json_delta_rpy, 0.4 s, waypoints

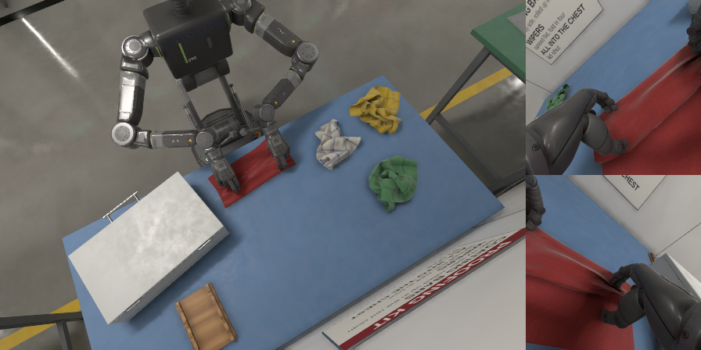R 569 -123 871, 19 0 -98, 98 0 19, 54, tips 15 15 124, 24 83 125, 6 84 125, -10 40 66, -21 40 59. L 572 88 870, 13 1 -99, -99 -2 -13, 59, tips 15 -6 124, 23 -79 125, 6 -81 125, -10 -40 66, -21 -39 60. Base. Camera 1054 -152 2019, -36 12 -92, 46 88 -6

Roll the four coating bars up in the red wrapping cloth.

{"right": {"position": {"x": -5.3, "y": -1.0, "z": -3.0}, "rotation": {"roll": 0.0, "pitch": 1.6, "yaw": 0.1}, "grip": 0.73, "thumb": {"thumb_x": 0.3, "thumb_y": -13.7, "thumb_z": 0.0}, "index": {"index_x": 0.0, "index_y": 2.2, "index_z": 0.0}, "middle": {"middle_x": 0.0, "middle_y": 6.8, "middle_z": 0.4}, "ring": {"ring_x": -0.1, "ring_y": -0.1, "ring_z": 0.0}, "little": {"little_x": 0.3, "little_y": 0.0, "little_z": 0.0}}, "left": {"position": {"x": -4.9, "y": 0.6, "z": -2.8}, "rotation": {"roll": -0.2, "pitch": 0.7, "yaw": -0.1}, "grip": 0.64, "thumb": {"thumb_x": -0.3, "thumb_y": -1.6, "thumb_z": 1.0}, "index": {"index_x": 0.0, "index_y": -7.3, "index_z": 0.0}, "middle": {"middle_x": -0.2, "middle_y": -5.7, "middle_z": -0.1}, "ring": {"ring_x": 0.0, "ring_y": 0.0, "ring_z": 0.1}, "little": {"little_x": 0.3, "little_y": -0.1, "little_z": 0.1}}, "base": {"forward": -0.1, "left": 0.0, "turn_left": 0.0}}
